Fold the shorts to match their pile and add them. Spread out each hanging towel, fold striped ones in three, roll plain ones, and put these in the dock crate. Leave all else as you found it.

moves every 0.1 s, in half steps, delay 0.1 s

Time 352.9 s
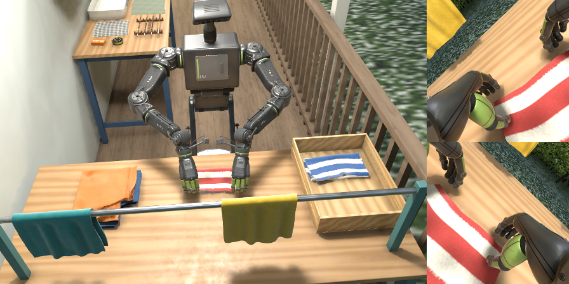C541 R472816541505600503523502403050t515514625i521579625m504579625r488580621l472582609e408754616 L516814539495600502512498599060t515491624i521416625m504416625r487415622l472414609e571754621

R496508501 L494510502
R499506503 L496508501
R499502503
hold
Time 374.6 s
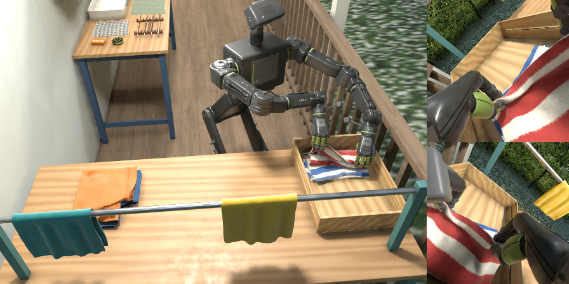C541 R617796577502598481503481402000t515534623i521547625m505544624r488547621l472549609e545736584 L656810563494599490529511595000t515463624i522448626m504449625r487453621l472451609e660757665

hold
hold
hold
R497502503
R495508506502500499500
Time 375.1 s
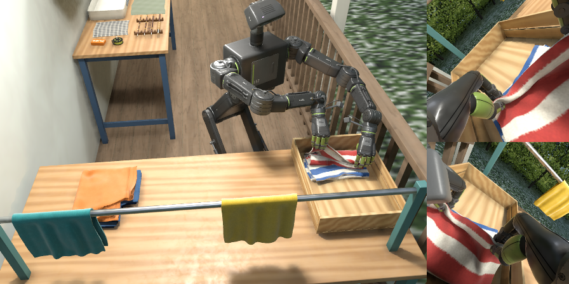C541 R617796578502598481502481402000t515534623i521547625m505544624r488547621l472549609e545736584 L656810563494599490529511595000t515463624i522448626m504449625r487453621l472451609e660757665

R494514508504500499500 L497498503502500499500
R495518510504500499500
R495522510504500501500
R495522510504500501500 L497498503
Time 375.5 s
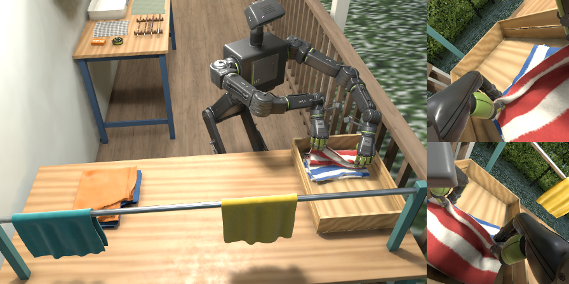C541 R617800580502599484503484401000t515534623i521547625m505544624r488547621l472549609e545739584 L656810563494599491529510595000t515463624i522448626m504449625r487453621l472451609e659757664

R494522508504500499500
R494522508504498499500 L497498503
R495522504506500498500e497508499 L497498503
R495522504 L497500505
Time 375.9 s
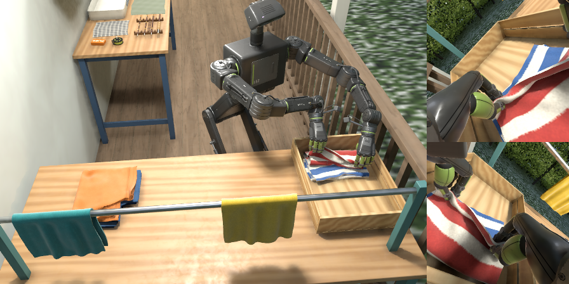C541 R616806581503599487503487401000t515534623i521547625m505544624r488547621l472549609e544742584 L656810564494599491529510595000t515463624i522448626m504449625r487453621l472451609e660757665

R496522501504500499500
R497524503 L497498503
R496524501504500501500 L497498503
R496522499 L497500503
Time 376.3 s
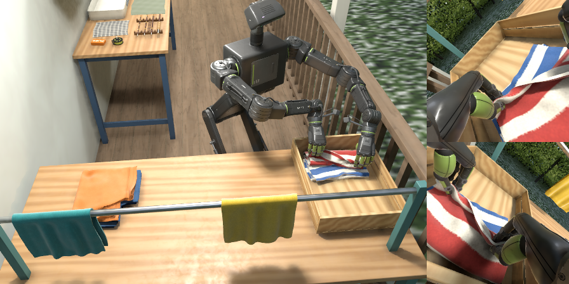C541 R616811582503599490503490401000t515534623i521547625m505544624r488547621l472549609e544745584 L656810564494599491529510595000t515463624i522448626m504449625r487453621l472451609e660757665

R494518494504498499500
R491512486 L497498503
R490508480502496499500
R490504476
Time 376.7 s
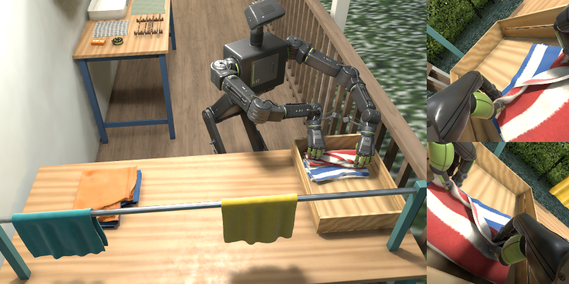C541 R615814579504600492505492400000t515534623i521547625m505544624r488545621l472549609e542746583 L656810565494599491529510595000t515463624i522448626m504449625r487453621l472451609e660758666

R492504473500498500500
R491504471500496500500 L498498501502498499500
R491504471
R489502472499498498500
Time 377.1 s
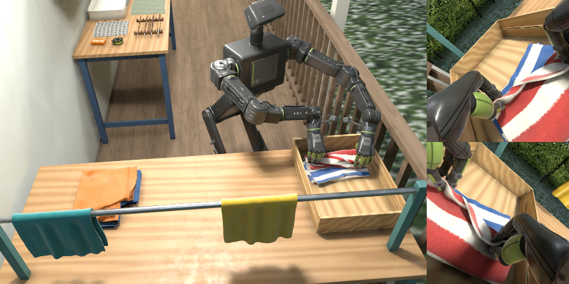C541 R614814574504600492507492401000t515534623i521547625m505544624r488545621l472549609e539746581 L656810565494599492528510595000t515463624i522448626m504449625r487453621l472451609e660757666

R490502474497496499500
R492504473e490496495 L496496499500498500500
R493504477500498500500e492496496
R493504483e492496496 L498498501
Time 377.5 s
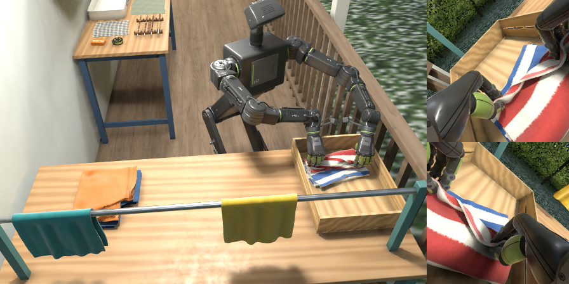C541 R613814569504600492510492401000t515534623i521547625m505544624r488545621l472549609e537745580 L656810565494599491527510596000t515463624i522448626m504449625r487453621l472451609e660757666

R493504490e497502499 Le500496500
hold
hold
L498498501
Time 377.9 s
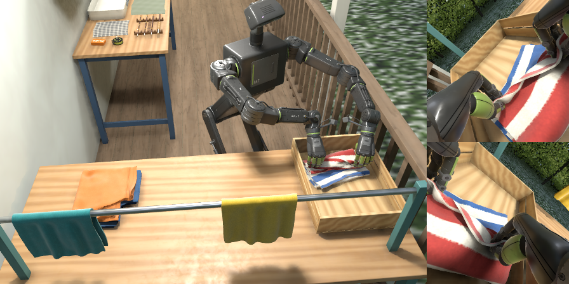C541 R613814568504600492510492401000t515534623i521547625m505544624r488545621l472549609e536745580 L656810565494599492527510596000t515463624i522448626m504449625r487453621l472451609e660757666

Lt505462480
R496500499 L497498497t503475488i498512495m500501498r499491502l498492502
R496496499 L496498495t500503499i500487501m499482501r499480502l497477502
R496492499 L496496493t499525500i500470500m500469501r499467501l500468500
R496488499 L496494493t500531500i500474499m500473500r500473499
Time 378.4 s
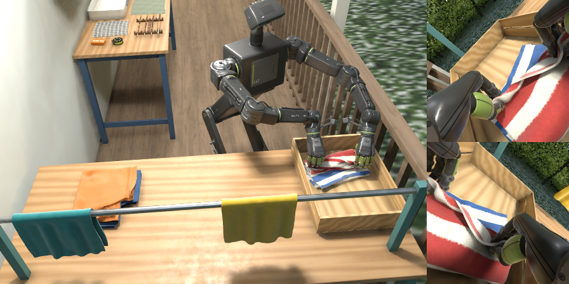C541 R613813568504600492510492401000t515534623i521547625m505544624r488546621l472549609e536745580 L656810564494599492527510596017t515466624i521436627m504433626r486434623l469430612e660757665

R496486499 L494494494t500526500i500481498m500482499r502484498l502487498
R496484499 L494494494t500510499i500492498m500494499r502493499l502493499
R498482501 L494494494t500501500i500497499l501496499
R498482501 L494494495i500499500
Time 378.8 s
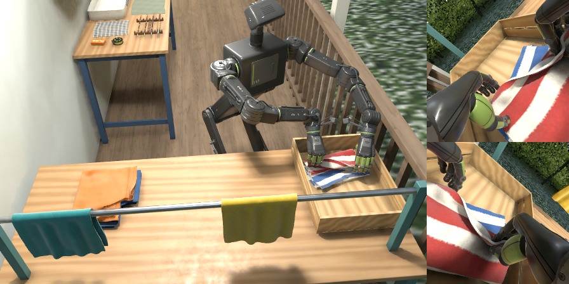C541 R613810568504600492509492401000t515534623i521547625m505544624r488546621l472549609e535743579 L655810562494599492527510596059t515491624i521417625m504416625r488417622l472415610e659756663

R498482501 L495494497
R496482501 L495494497
R497484503 L495494497
R499484503 L497492497
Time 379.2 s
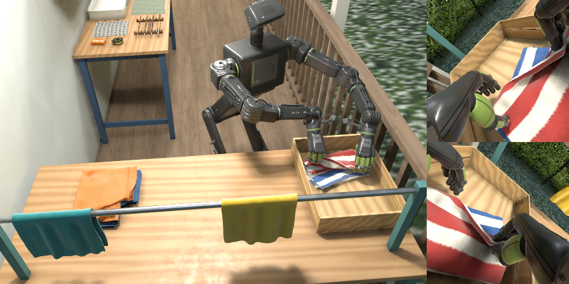C541 R613807568504600492510492401000t515534623i521547625m505544624r488546621l472549609e535742579 L655809561494599492527510596058t515490624i521417625m504416625r488416622l472414609e658756662

R499482503 L497492497
R499482503 L495492497
R498482501 L496492499
R498484501 L496490499
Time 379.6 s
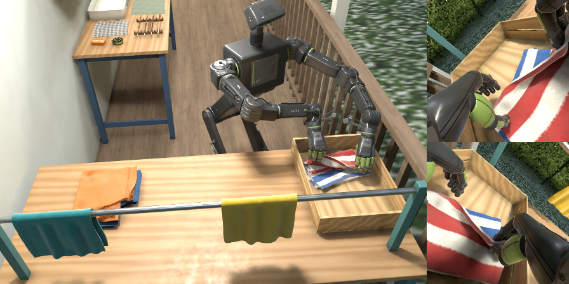C541 R613804568504600492509492401000t515534623i521547625m505544624r488546621l472549609e535740579 L654808560494599492527510596058t515490624i521417625m504416625r488416622l472414609e658755661

R497484503 L496490499
R497484503 L496492499
R499486503 L496492499
R498488501
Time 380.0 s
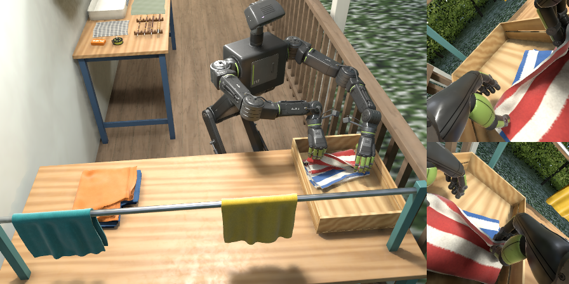C541 R613801568504600492510492401000t515534623i521547625m505544624r488546621l472549609e534739579 L654807560494599492527510596058t515490624i521417625m504416625r488416622l472414609e657755661

hold
hold
hold
hold
R499492504e505490503 L497496503
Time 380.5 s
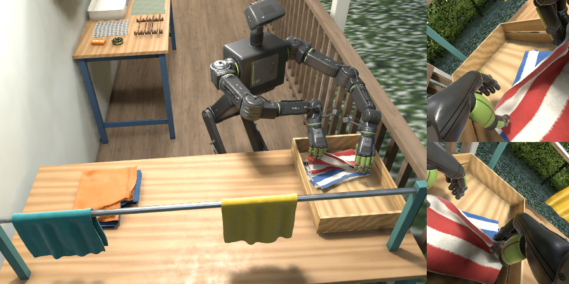C541 R613800568504600492510492401000t515534623i521547625m505544624r488546621l472549609e534738579 L654806559494599492527510596058t515490624i521417625m504416625r488416622l472414609e657755661

R500484506 L497494505
R501474510 L498492507
R500470513 L498490507
R500468513 L496490508
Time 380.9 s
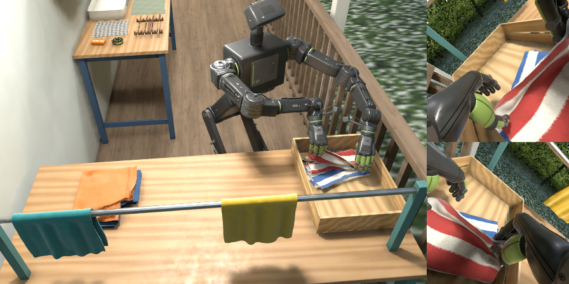C541 R613796570504600492510492401000t515534623i521547625m505544624r488546621l472549609e535735579 L654805560494599492527510596058t515490624i521417625m504416625r488416622l472414609e658754662

R502468512 L496490508
R502468512 L497492509
R501468510 L499492509
R500472508 L498492507
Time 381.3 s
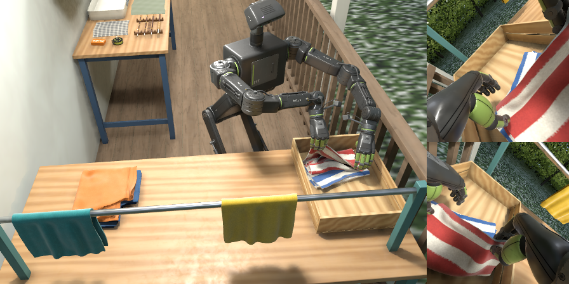C541 R614789572504600492510492401000t515534623i521547625m505544624r488546621l472549609e536732580 L654804562494599492527510596058t515490624i521417625m504416625r488416622l472414609e660754664

R499480509 L497492505
R497490505
hold
hold
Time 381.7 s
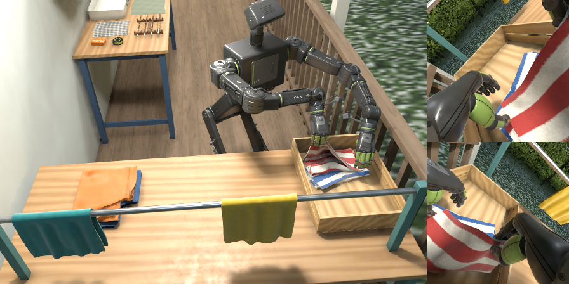C541 R614787573504600492510492401000t515534623i521547625m505544624r488546621l472549609e536731580 L654803562494599492527510596058t515490624i521417625m504416625r488416622l472414609e660753664

hold
hold
L494496502
hold
hold
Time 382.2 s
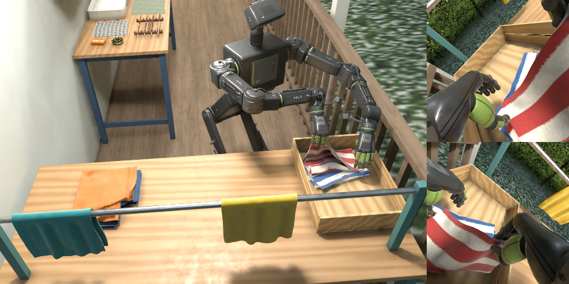C541 R614787573504600492510492401000t515534623i521547625m505544624r488546621l472549609e536731580 L654803562494599492527510596058t515490624i521417625m504416625r488416622l472414609e660753664

L498498501
hold
L496498501
L492500500
L489500499503498501500
L487502500503498503500
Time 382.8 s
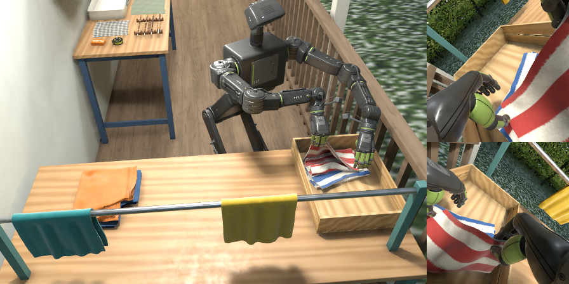C541 R614787573504600492510492401000t515534623i521547625m505544624r488546621l472549609e536731580 L653804562494599492527509596058t515490624i521417625m504416625r488416622l472414609e660753664

L487502500503498503500
L487502500503500503500
L487502500505500503500
L487502500505498503500
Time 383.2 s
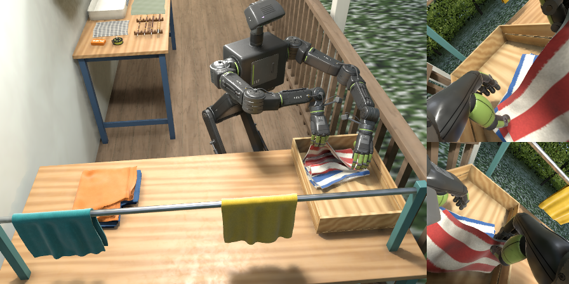C541 R614787573504600492510492401000t515534623i521547625m505544624r488546621l472549609e536731580 L651805562492600495526507596058t515490624i521417625m504416625r488416622l472414609e659754662

L487502500503498503500
L487502500503500503500
L487502500504500505500
L487502500506498505500
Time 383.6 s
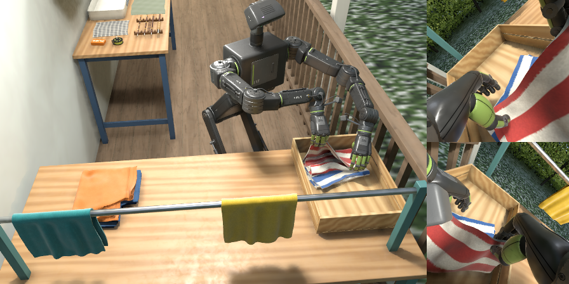C541 R614787573504600492510492401000t515534623i521547625m505544624r488546621l472549609e536731580 L648806562489599498525505597058t515490624i521417625m504416625r488416622l472414609e657754660

L487504500505498503500
L487502500505498503500
L488504502503498503500
L490504501
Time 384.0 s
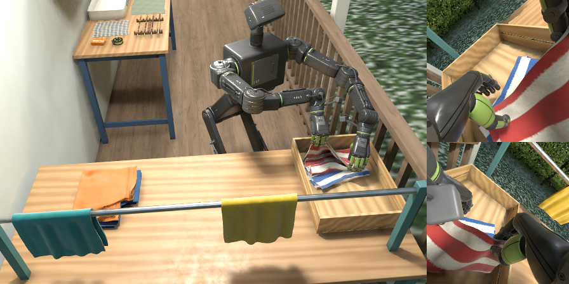C541 R614787573504600492510492401000t515534623i521547625m505544624r488546621l472549609e536731580 L646807561486599501523502597058t515490624i521417625m504416625r488416622l472414609e656754659

L490506503
L490504503
L490504503
L488504502501500502500
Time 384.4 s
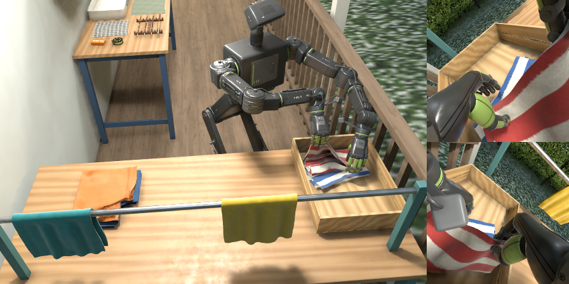C541 R614787573504600492510492401000t515534623i521547625m505544624r488546621l472549609e536731580 L644809562486599501523502597058t515490624i521417625m504416625r488416622l472414609e656755659

L488506502
L490506503
L491506505
L493504504e499496498
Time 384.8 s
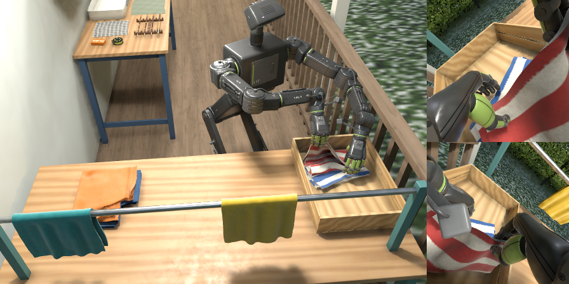C541 R614787573504600492510492401000t515534623i521547625m505544624r488546621l472549609e536731580 L643810562485599502523502597058t515490624i521417625m504416625r488416622l472414609e656756659

hold
hold
hold
R498494501 L499496503504500499500
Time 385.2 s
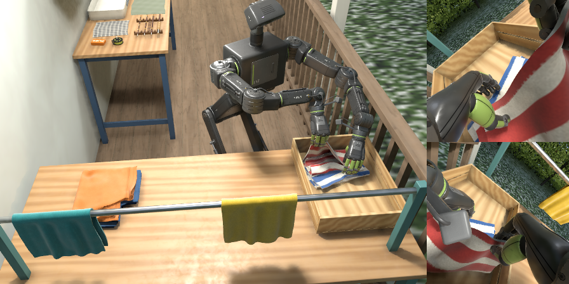C541 R614787573504600492510492401000t515534623i521547625m505544624r488546621l472549609e536731580 L642811562485599502523502597058t515490624i521417625m504416625r488416622l472414609e656756659

R498492501 L499496503506502500500
R497490499 L499496503510502499500
R497488499 L497496503513502500500
R497486499 L497496503515502500500
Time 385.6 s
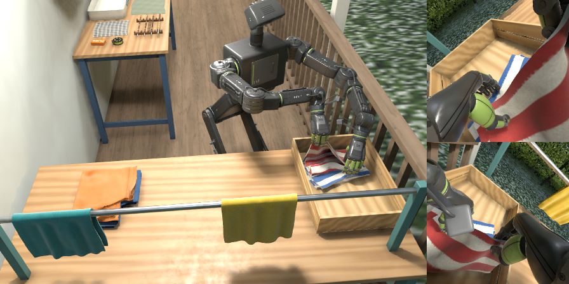C541 R614786573504600492509492401000t515534623i521547625m505544624r488546621l472549609e536730580 L642811563485598509524495597058t515490624i521417625m504416625r488416622l472414609e654754656

R497486499 L499496503515502500500
R497490499 L497496503511502501500
R498492501 L497496503506502500500
R498494501 L497496503504500499500
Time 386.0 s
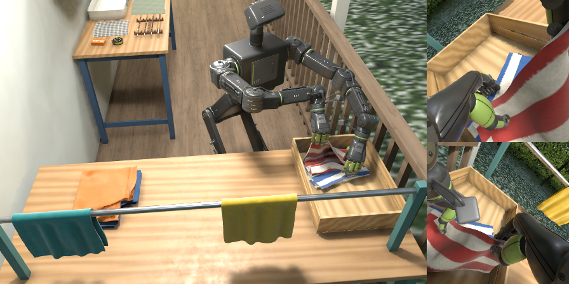C541 R614784572504600492509492401000t515534623i521547625m505544624r488546621l472549609e535729580 L642811563485597517526487596058t515490624i521417625m504416625r488416622l472414609e650753652

hold
hold
hold
L499500504t500496500i500504500m500503500r500503500l500504500
L500500506t500494500i500505500m500505500r500505500l500505500
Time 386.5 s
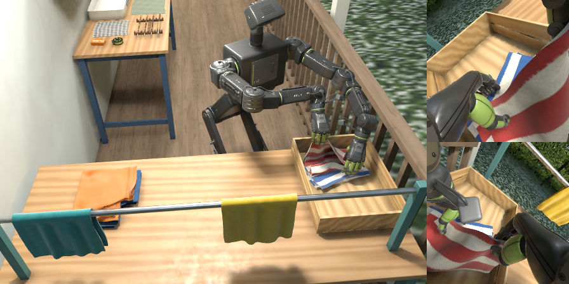C541 R614783572504600492509492401000t515534623i521547625m505544624r488546621l472549609e535729580 L642811563485597518526486596057t515489624i521418625m504417625r488417622l472415609e650753652

L500498508i500505500l500505500
L499498509t500496500i500505500m500505500r500505500l500505500
L498498507t500496500i500505500m500505500r500505500l500505500
L500498506t500496500i500505500m500505500r500505500l500505500
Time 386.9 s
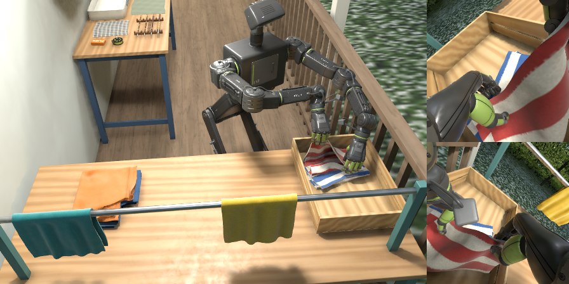C541 R614784572504600492509492401000t515534623i521547625m505544624r488546621l472549609e535729580 L643811565485597518526486596044t515483624i521424625m504423625r488423622l472422609e651753653

L500498508t500496500i500505500m500505500r500506500l500505500
L500496508t500496500i500505500m500505500r500506500l500505500
L500496506t500496500i500505500m500505500r500506500l500505500
L500496506t500496500i500505500m500505500r500506500l500505500
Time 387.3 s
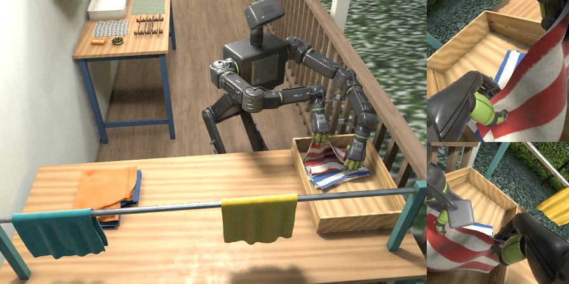C541 R614784572504600492509492401000t515534623i521547625m505544624r488546621l472549609e535729580 L643811566485597518526486596033t515478624i521431625m504430625r488430622l472429609e653753654

L500496506t500496500i500505500m500505500r500506500l500505500
L500496506t500496500i500505500m500505500r500506500l500505500
L500494506t500496500i500505500m500505500r500506500l500505500
L500494506t500496500i500505500m500505500r500506500l500505500
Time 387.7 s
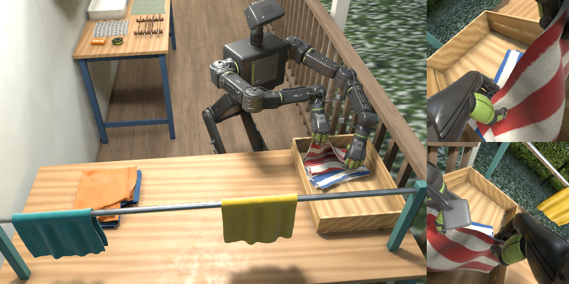C541 R614784572504600492509492401000t515534623i521547625m505544624r488546621l472549609e535729580 L644810567485597518525486596021t515473624i521437625m504437625r488439622l472436609e654753656

L500494506t500495500i500505500m500505500r500506500l500505500
L500494506t500495500i500505500m500505500r500506499l500505500
L500492506t499495500i500505500m500505500r500506499l500505500
L499492504t499495500i500505500m500505500r500506500l500505500
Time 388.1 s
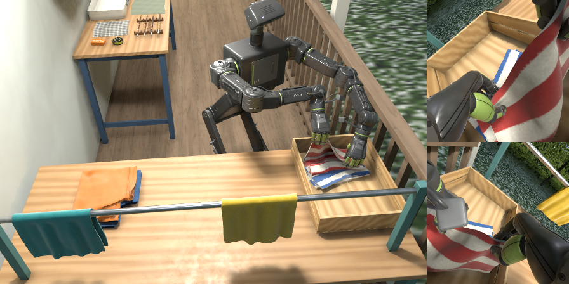C541 R614784572504600492509492401000t515534623i521547625m505544624r488546621l472549609e535729580 L644810568485597518525486596011t515468624i521443626m504442625r488445621l472441609e655752657

L499492504t500495500i500506500m500505500l501505500
L499492504t500495500i500506500m500505500r500505500l501505500
Lt500495500i500506499m500505500r500505500l500505500
Lt500494500i500506498m500505500l500505500
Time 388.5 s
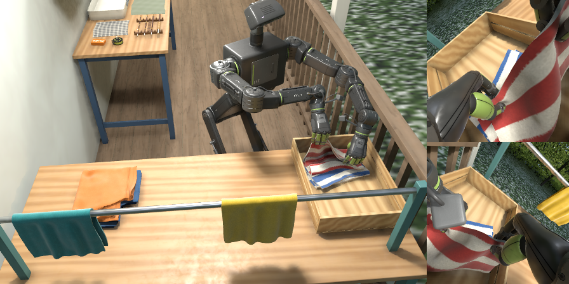C541 R614784572504600492509492401000t515534623i521547625m505544624r488546621l472549609e535729580 L644808568485597518525486596001t515464625i521448626m504448626r488452622l472448609e655752657

Lt500493499m500506499l500504500
Lt500495499i500503499m500501499
Lt502481493i498511496m500505497
Lt504467485i497518492m501509495
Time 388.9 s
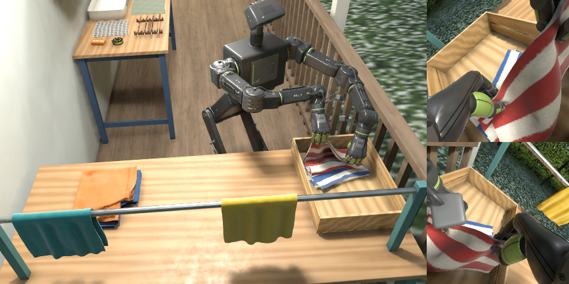C541 R614784572504600492509492401000t515534623i521547625m505544624r488546621l472549609e535729580 L644809568485597518525486596000t515463625i521448626m504450626r488453622l472451609e655752657

Lt506458477i497524488m501512493
hold
Lm500512494
Lt505461478
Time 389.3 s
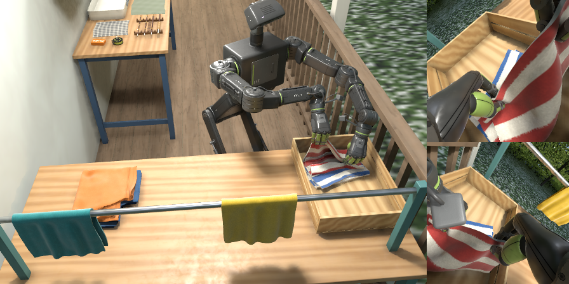C541 R614784572504600492509492401000t515534623i521547625m505544624r488546621l472549609e535729580 L644809568485597518525486596000t515461625i522450626m508449626r488453622l472451609e655752657

hold
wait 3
L503492503496500501500
R496498501499500498500 L509484503492500500500
R497500503 L516474505490500501500
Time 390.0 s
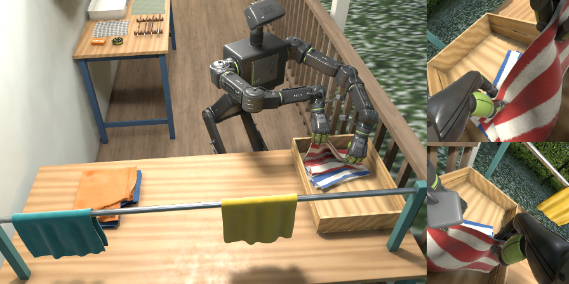C541 R614784572505600492509491401000t515534623i521547625m505544624r488546621l472549609e535729580 L646807568485598515526489596000t515461625i522449626m507449626r488453622l472451609e656752659

R499502503501500496500 L519468509486500502500
R498500501 L519464509485500500500
R496500499501500496500 L517464507485500500500
R496500501 L514460506486500502500
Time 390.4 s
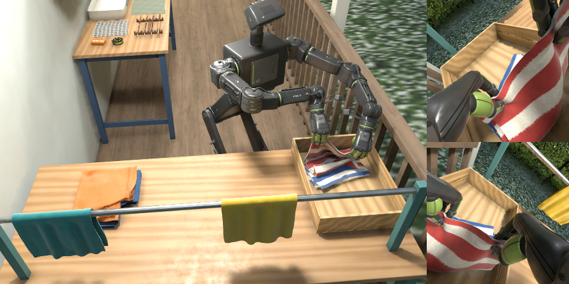C541 R614784572508599492509492401000t515534623i521547625m505544624r488546621l472549609e534730579 L650799569484599504526501597000t515461625i522449626m507449626r488453622l472451609e661751665

R496502501 L511460509488498502500
R498500501499500496500e498496501 L509460508488500502500e514484519
R498500501 L509460508490500501500e512486517
R499498498501500497500 L507458508490500501500e511488515
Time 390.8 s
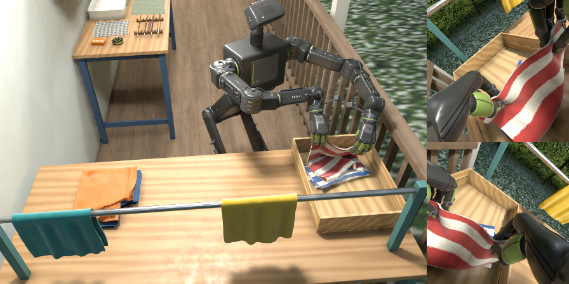C541 R614785572509599492509491401000t515534623i521547625m505544624r488546621l472549609e533729579 L653792570483598496525508596000t515461625i522449626m507449626r488453622l472451609e665749670

R499500498501500497500 L504460507490500501500e509494516
L504468507492500500500
R498500501499500498500 L500476506
L499486503497500499500
